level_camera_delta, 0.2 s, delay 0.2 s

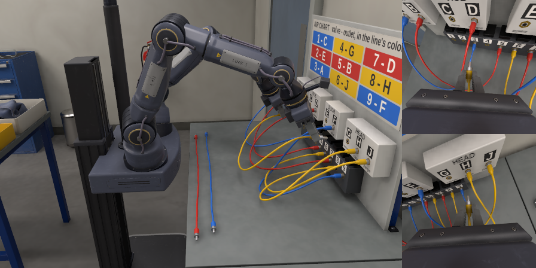R 323 398 873, 51 86 2, -17 13 -98, 14. L 299 441 1184, 44 84 32, 21 26 -94, 14. Base. Camera 639, -1 40 92, 100 3 0

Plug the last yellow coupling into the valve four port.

R543514541505479498486 L551549462510521501486 B500500500
